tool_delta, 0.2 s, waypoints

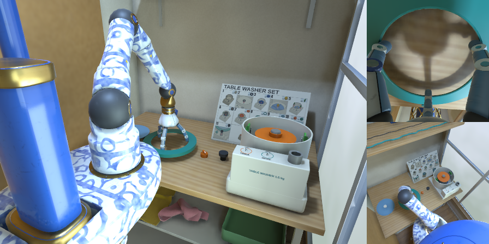R -66 528 1002, 1 100 3, 66 2 -75, 142, tips 0 -79 147, 73 44 145, -72 43 145. Base. Camera 569, 0 39 92, 100 0 0

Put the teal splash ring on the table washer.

R511528451503512500500t500497499i511503494m488503494 B500500500
